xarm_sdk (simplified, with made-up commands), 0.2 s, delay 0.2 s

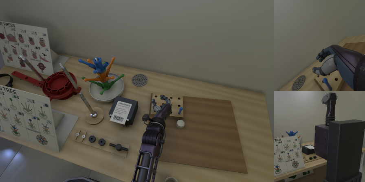R 653 -402 157, 78 53 -32, 59 -80 11, 26, tips 13 20 105, 20 59 105, 5 59 105, -8 34 55, -18 32 50. Base. Camera 296 -441 747, 53 20 -83, 29 -95 -5
arm.set_servo_cartesian([653.3, -401.7, 156.7, 161.7, -70.0, 53.8])
arm.set_gripper_position(272)
arm.move_thumb(12.8, 20.3, 104.9)
arm.move_index(19.8, 58.5, 104.8)
arm.move_middle(5.0, 58.8, 105.2)
arm.move_ring(-8.0, 33.9, 55.0)
arm.move_little(-17.7, 32.4, 50.1)
base.move(0.0, 0.0, 0.0)

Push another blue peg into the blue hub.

arm.set_servo_cartesian([653.6, -393.7, 117.7, 178.0, -81.5, 34.9])
arm.set_gripper_position(275)
arm.move_thumb(13.0, 20.2, 104.1)
arm.move_index(19.8, 59.3, 104.8)
arm.move_middle(5.0, 58.7, 105.1)
arm.move_ring(-8.0, 34.0, 55.0)
arm.move_little(-17.5, 32.3, 50.1)
base.move(-0.1, -0.2, 0.0)
